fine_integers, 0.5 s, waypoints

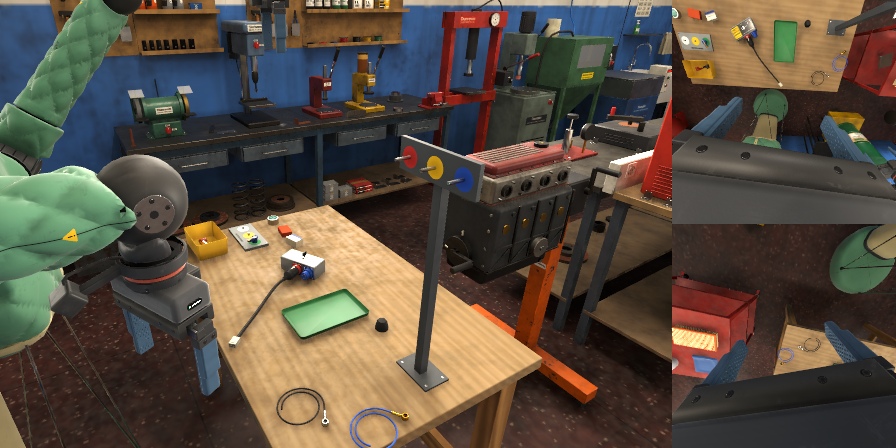R 449 -623 486, 0 1 -100, -59 80 1, 108. L 728 -41 788, 0 0 -100, 0 -100 0, 110. Camera 489 -1062 865, 32 84 -44, 94 -35 0
44916,-62332,48644,-9822,29826,118,10826,72768,-4095,78810,-31408,-15,25,11000

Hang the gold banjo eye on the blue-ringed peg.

50847,-61308,37481,-15266,27455,53,8726,72918,-4150,78752,-31411,-7,11,11000
